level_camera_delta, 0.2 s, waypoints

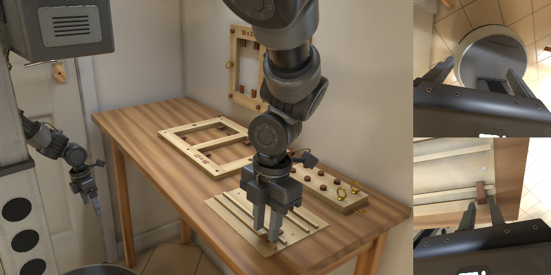R 115 433 539, -1 100 0, 61 1 -79, 28. L -413 730 1036, 18 98 -4, 63 -15 -77, 110. Base. Camera 1270, 0 41 91, 100 0 0

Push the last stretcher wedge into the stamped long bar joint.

R500515500500500499500 L500500500501500499500 B501500500
